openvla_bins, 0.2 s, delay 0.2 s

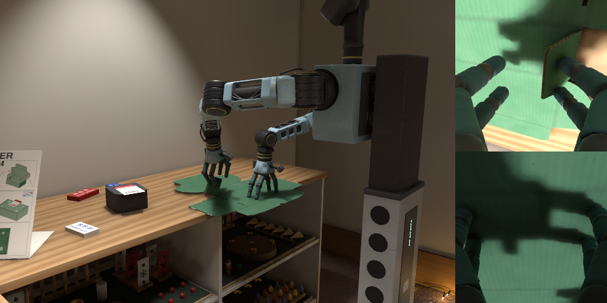R 143 164 1618, -3 98 21, -67 14 -73, 112, tips 19 -66 131, 19 65 131, -19 66 131, -19 -65 131. L -42 104 1632, 9 88 46, -65 40 -64, 50, tips 19 34 131, 19 -33 131, -19 -33 131, -19 34 131. Base. Camera 1230, 0 -98 -18

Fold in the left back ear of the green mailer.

128 128 128 128 128 128 254 129 127 128 128 129 129 128 128 128 128 127 128 134 136 136 127 127 131 111 128 128 128 128 128 128 128 128 128 128 128 128 128 128 128
